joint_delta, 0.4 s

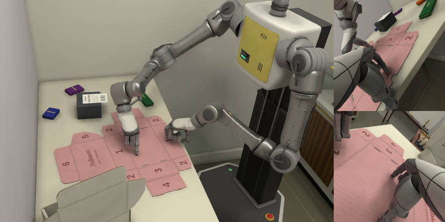R joints 43 27 -45 84 73 -66 -43, 638 -54 14, 2 1 -100, 5 100 1, 75, tips 9 -12 132, 17 111 134, 7 47 80, -11 44 71. L joints 7 17 -56 120 -3 -68 27, 442 -19 7, 11 -8 -99, -79 60 -14, 28, tips 15 -20 122, 17 -82 124, 7 -47 80, -11 -44 72. Torso joints 776. Base. Camera 1066 1034 1037, -39 -72 -58, -90 43 7

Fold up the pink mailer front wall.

R497494493481504501483485t501506501i504487503m500500500r500499501 L501500501497503503500503t499503502i500500500m500500500r500500500 T499 B500500500
